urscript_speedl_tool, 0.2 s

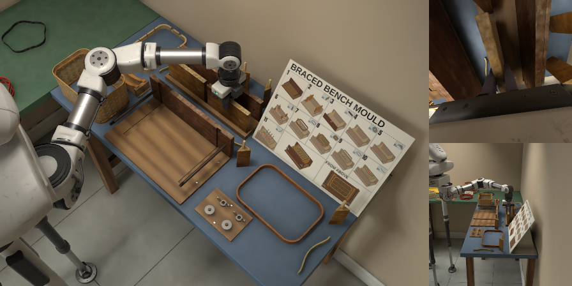R 39 1169 909, 0 100 1, 69 0 72, 16. Base. Camera 1264, 0 84 54, 100 1 0

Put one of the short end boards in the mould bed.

speedl(in_tool([-0.003, 0.004, -0.090, 0.00, 0.00, 0.00]), a=5)
rq_move(254)
set_base([0.000, 0.000, 0.00])
